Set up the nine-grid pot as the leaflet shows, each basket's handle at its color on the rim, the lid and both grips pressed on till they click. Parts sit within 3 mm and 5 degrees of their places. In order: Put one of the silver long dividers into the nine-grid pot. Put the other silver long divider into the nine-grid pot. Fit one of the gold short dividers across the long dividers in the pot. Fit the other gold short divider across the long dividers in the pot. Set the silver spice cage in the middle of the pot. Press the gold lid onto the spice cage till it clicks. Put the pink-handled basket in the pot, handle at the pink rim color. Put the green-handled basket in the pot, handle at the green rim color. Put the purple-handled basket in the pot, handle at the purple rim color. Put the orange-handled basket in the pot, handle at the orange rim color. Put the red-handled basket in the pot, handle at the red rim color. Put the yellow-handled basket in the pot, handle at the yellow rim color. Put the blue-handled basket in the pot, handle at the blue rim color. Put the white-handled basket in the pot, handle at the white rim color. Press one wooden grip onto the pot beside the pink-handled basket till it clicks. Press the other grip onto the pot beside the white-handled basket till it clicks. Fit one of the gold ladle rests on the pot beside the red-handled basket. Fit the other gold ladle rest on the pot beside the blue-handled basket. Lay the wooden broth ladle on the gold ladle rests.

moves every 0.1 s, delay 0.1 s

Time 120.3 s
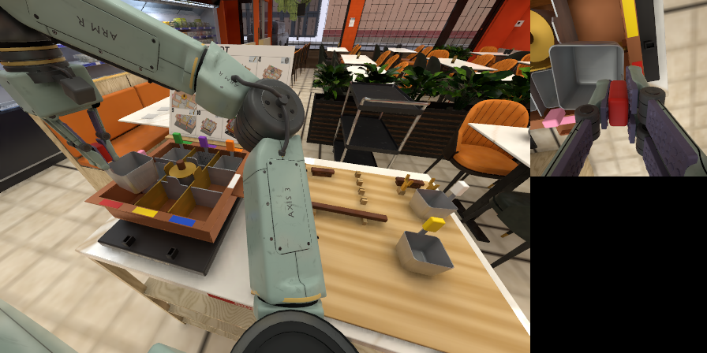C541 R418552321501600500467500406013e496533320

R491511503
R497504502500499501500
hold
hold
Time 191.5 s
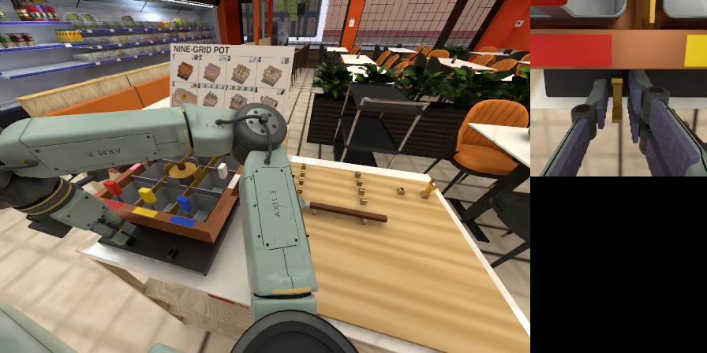C541 R418591305506598521597500475018e498542325

hold
hold
hold
hold
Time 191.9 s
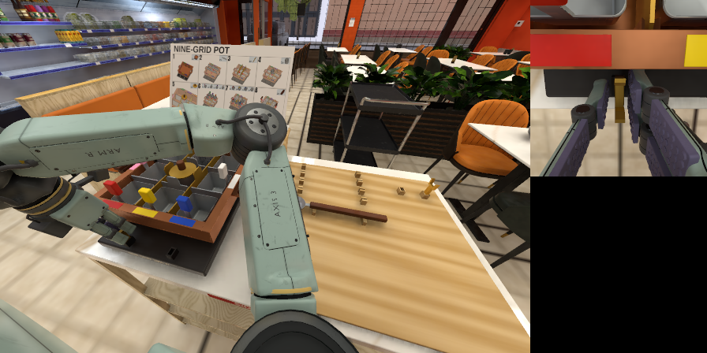C541 R418591305506598521597500475018e498542325

hold
hold
R500490500
R501478500
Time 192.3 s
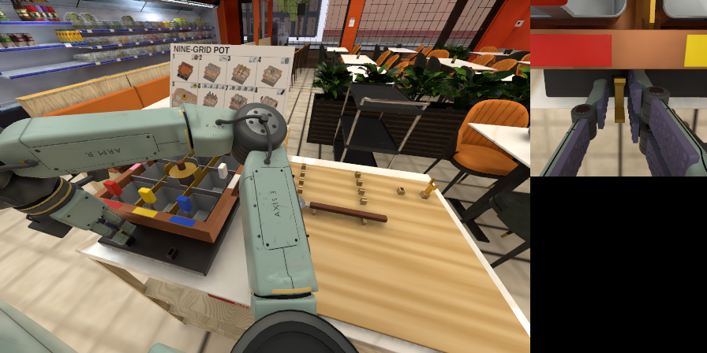C541 R418589305506598521597499475018e498541325

R504465498
R509458496500500500510
R521457494500501501500e516485493
R533461494
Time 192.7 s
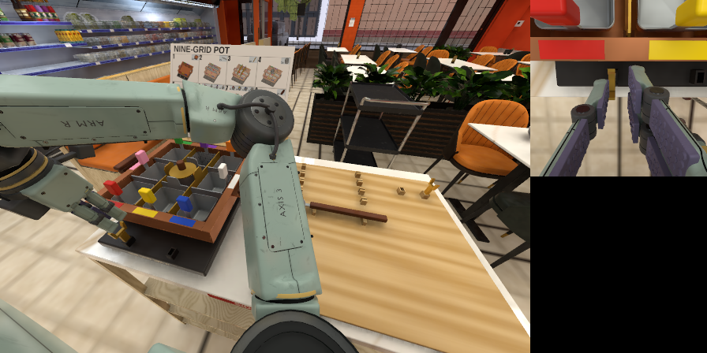C541 R422572304505598521597501474022e502534321

R543471499
R550479504
R553486508e547508501
R553491511e549509497
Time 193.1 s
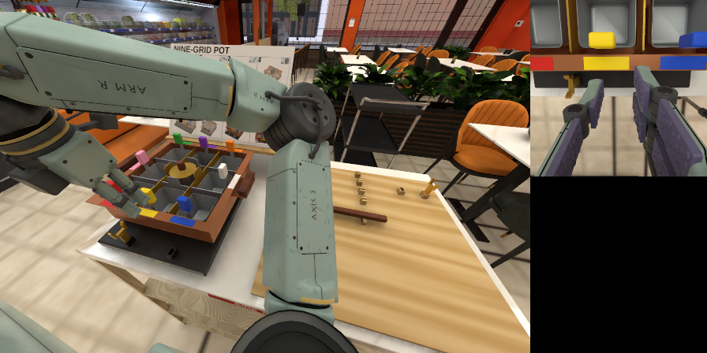C541 R443562305504598521597502474028e520534320

R555495513e556507490
R556496513e559505483
R555498513e558506478
R555500514e558507473
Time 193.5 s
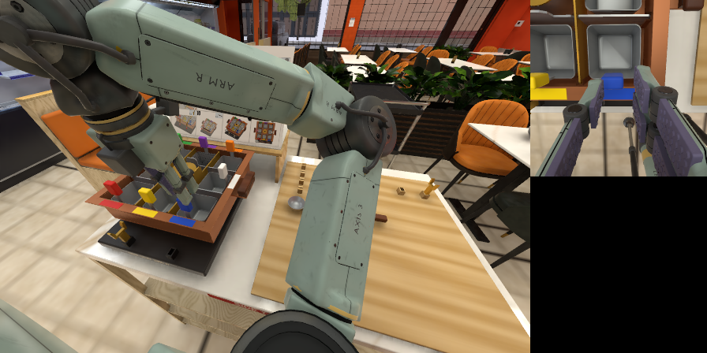C541 R467560310504598521597501474028e545537314

R553502514e554509470
R555503514e553512466
R555505513e549514463
R553505512e544514461
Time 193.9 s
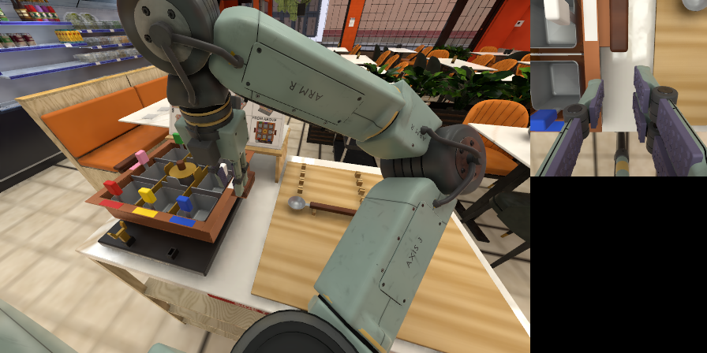C541 R491561316504598521597501474028e568542299

R553506512e540514458
R554506512e537510450
R554507512e532504444
R553507512e525500442
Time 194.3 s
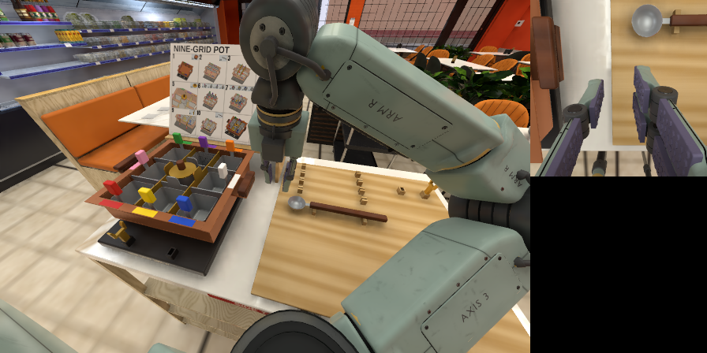C541 R514564322505598521597501474028e585547278

R553507512e518497442
R553506513501500499500e511494444
R552506513e506493451
R554506513e506503465
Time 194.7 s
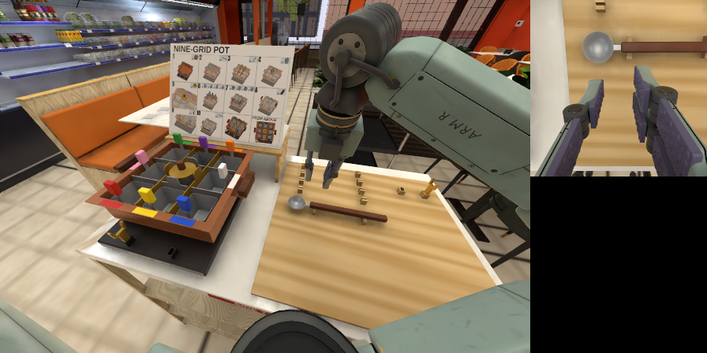C541 R538567327505598521597500474028e590545254

R554506513e507512478
R553507513e503505480
R553507513e502503483
R552506513501499499500e504510491
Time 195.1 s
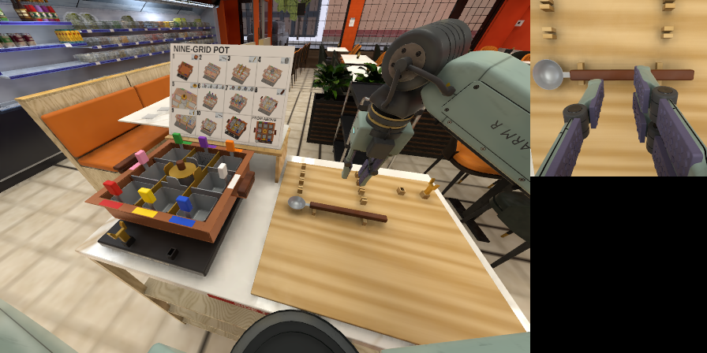C541 R562570333505598521597501474028e592548245

R552507514
R553507514
R553507514e500500500
R552508514e498494500
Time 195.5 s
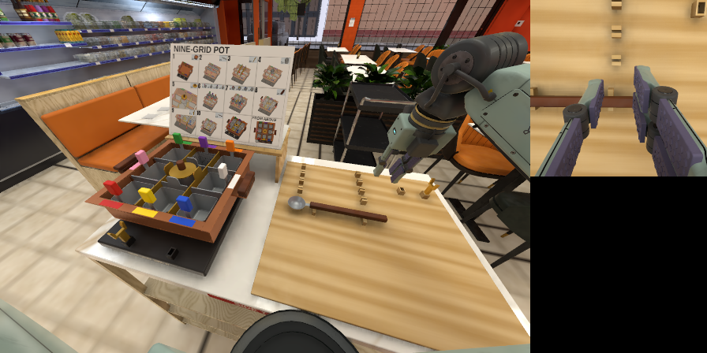C541 R585573338505598521597501475028e594552244

R553507513
R553507514
R553508515
R551508514
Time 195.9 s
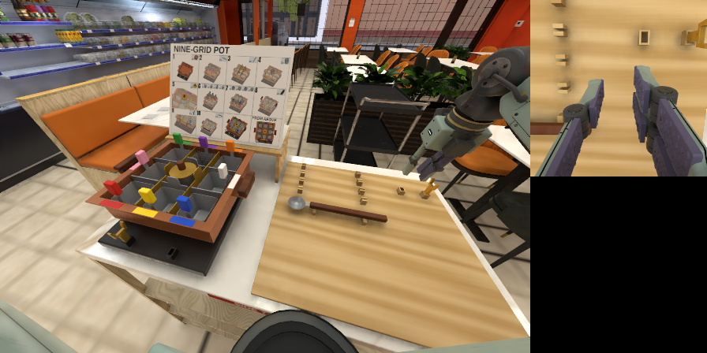C541 R609576343505598521597501475028e594553248

R552509514
R549510514
R539511512
R526510509
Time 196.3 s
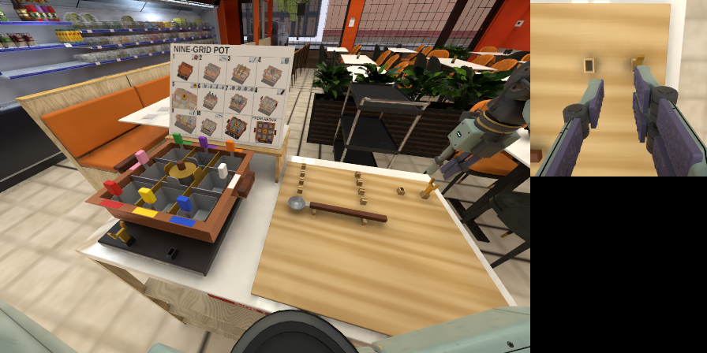C541 R630580348504598521597501475028e593555258

R512506506
hold
hold
hold
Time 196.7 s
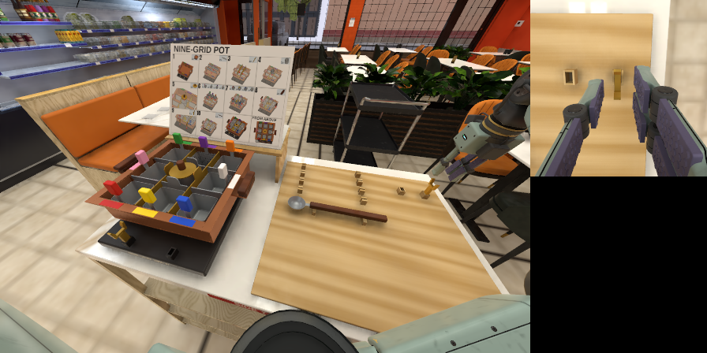C541 R633582349505598522597500475028e593555261

hold
hold
R499500501
R499500502
hold
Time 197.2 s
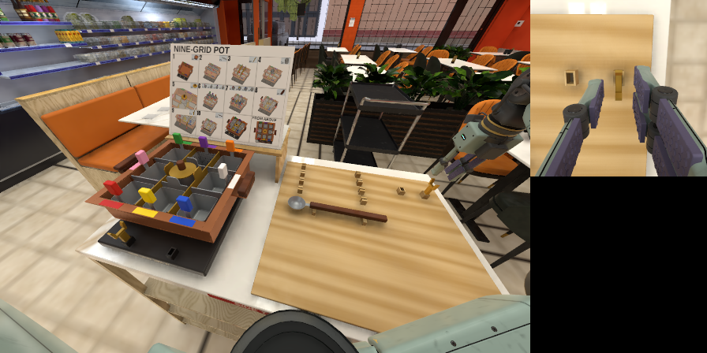C541 R633582350506597522597500475028e593555261

hold
hold
R500510499
R500521499
R501528499
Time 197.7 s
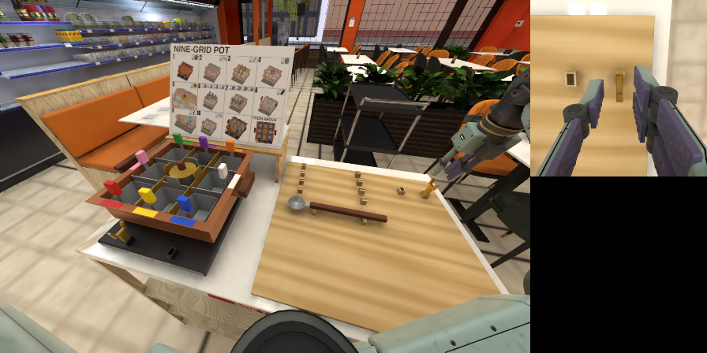C541 R633585350506597522597500475028e594558259

R500528500
R500522500
R500514500
R500506500
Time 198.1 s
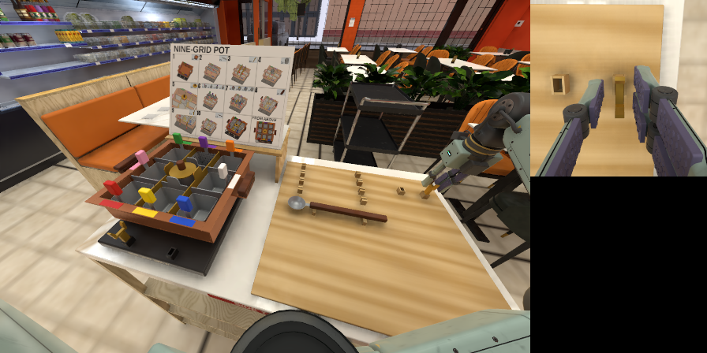C541 R633596350506597522597500475028e596563257

hold
hold
R500500500500500500472
hold
hold
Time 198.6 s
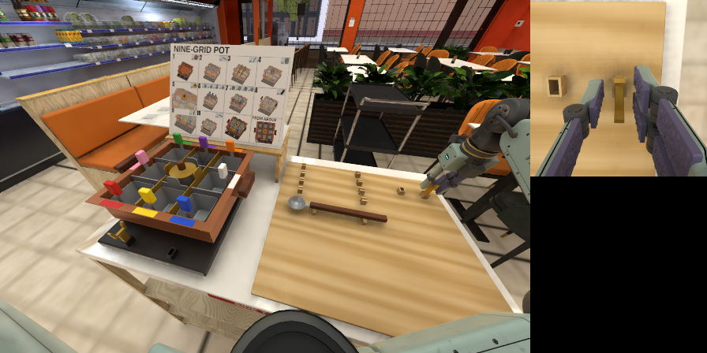C541 R633596350506597522597500475026e596563257

hold
hold
hold
hold
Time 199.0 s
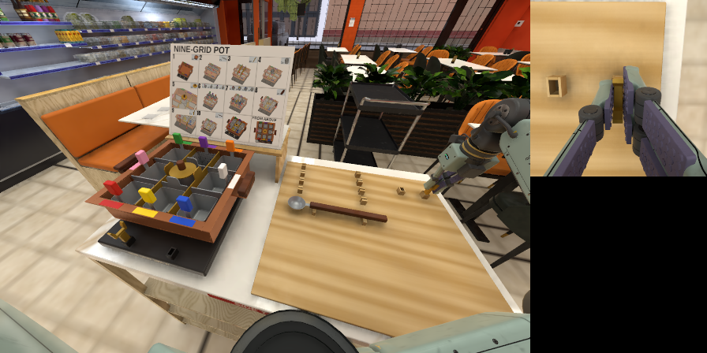C541 R633596350506597522597500475008e596563257

hold
hold
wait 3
R501500499
hold
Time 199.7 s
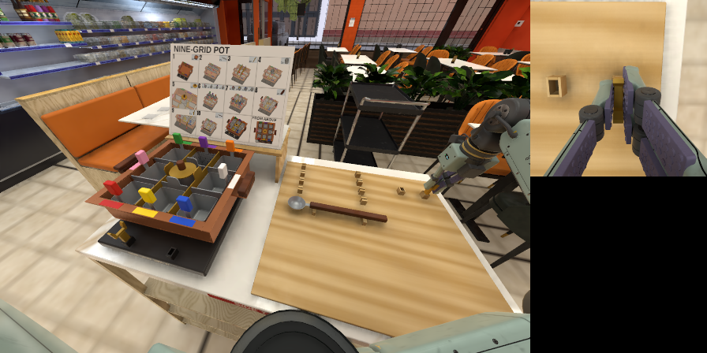C541 R633596350506597522597500475008e596563257

hold
hold
R500490500
R497480499
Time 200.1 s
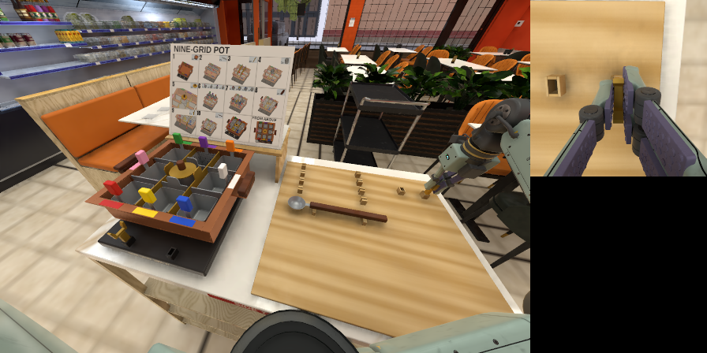C541 R633595349505597522597500475008e595562257

R482476494
R466480489
R456483485
R450486484
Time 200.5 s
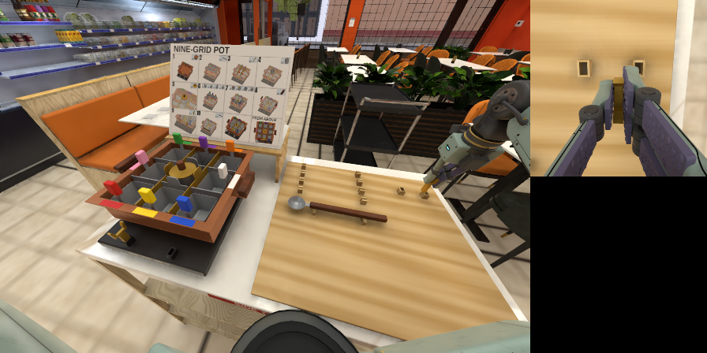C541 R621586345506597522597499475008e595558250

R448489483
R447490483
R447490483
R449490484e498495488
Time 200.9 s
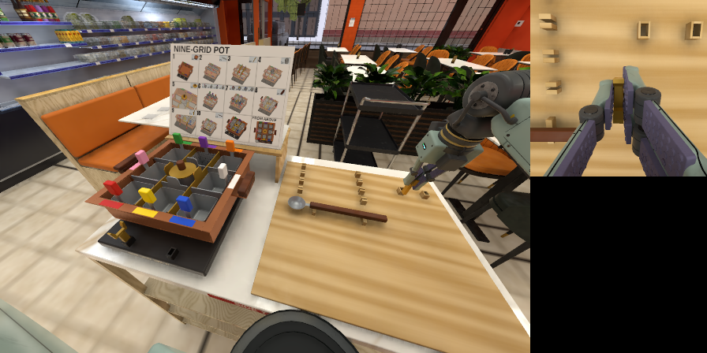C541 R598581338506597522597499475008e594555240

R447490483
R448490483
R449490483
R447490483
